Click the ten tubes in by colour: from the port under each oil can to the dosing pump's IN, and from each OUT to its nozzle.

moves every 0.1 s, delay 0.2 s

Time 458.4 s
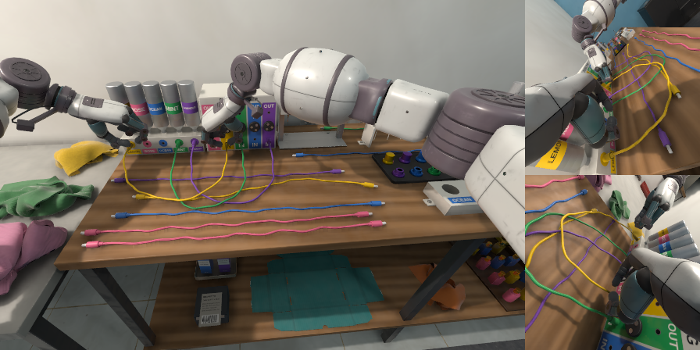C538 R472592411509594533401511496005t524540633i527576635m509554593e583540330 L409588402519594528404524486004t524459634i526424636m508445593e353546277 E495538

R528488502498507502500 L524498503498492500500e499492500
R538483503498510503500 L533497504497489500500e500490501
R546479502497512503500 L540494504497487500500e502488504
R549478501497512503500 L542495503497486500500e503487505
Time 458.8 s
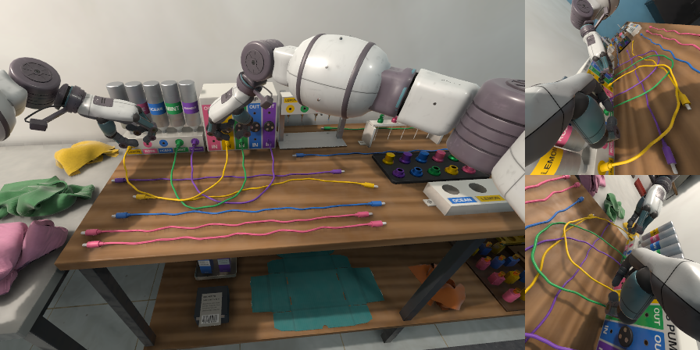C538 R483586410510595531401509506005t524540633i527576635m509554593e593537327 L418588402516595526406523474004t524459634i526424636m508445593e353543278 E495538

R548478502497512503500 L542495503496486499500e506485509
R548479503497512503500 L541496504496486499500
R548478503497512503500e534489482 L542496505497486499500
R548479502497513503500e533489481 L542496504497485500500
